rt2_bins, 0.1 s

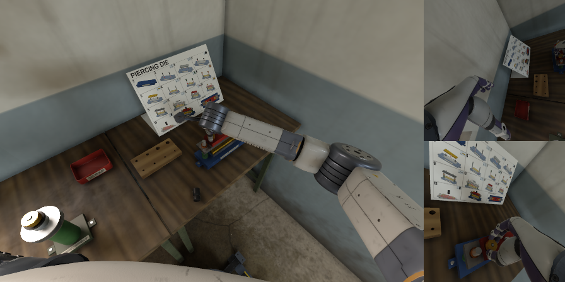R 584 87 988, 2 2 -100, 100 7 2, 19, tips 15 29 125, 24 62 126, 6 64 125, -10 41 57, -21 40 52. L 358 516 1380, 0 0 -100, -100 0 0, 96, tips 15 12 123, 21 -106 124, 4 -106 125, -13 -107 122, -28 -104 102. Base. Head 9 51. Camera 125 13 1518, 63 10 -77, 15 -99 0

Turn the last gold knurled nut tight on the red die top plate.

0 128 128 128 128 128 126 243 128 128 128 128 128 128 128 128 128 128 128 128 128 128 128 128 128 128 128 128 128 0 128 128 128 128 128 128 128 128 128 128 128 128 128 128 128 128 128 128 128 128
